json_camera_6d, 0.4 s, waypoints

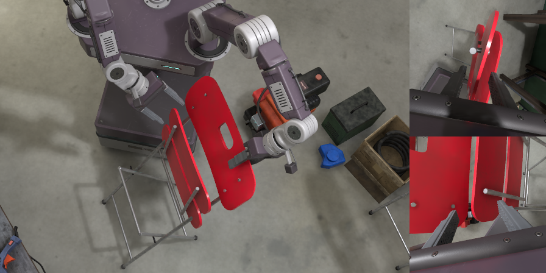R -107 -80 1760, 54 42 72, -73 66 17, 76. L 100 76 1641, -54 38 75, -81 2 -59, 45. Camera 2289, 6 -38 -92
{"right": {"position": [-0.107, -0.080, 1.760], "rotation": [0.406, 0.624, -0.668, -0.734, 0.658, 0.169], "gripper": 0.076}, "left": {"position": [0.100, 0.076, 1.641], "rotation": [0.235, 0.926, -0.297, -0.807, 0.015, -0.590], "gripper": 0.045}}

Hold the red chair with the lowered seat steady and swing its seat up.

{"right": {"position": [-0.133, -0.100, 1.725], "rotation": [0.403, 0.628, -0.665, -0.735, 0.656, 0.174], "gripper": 0.110}, "left": {"position": [0.135, 0.052, 1.595], "rotation": [0.235, 0.924, -0.302, -0.806, 0.011, -0.592], "gripper": 0.110}}
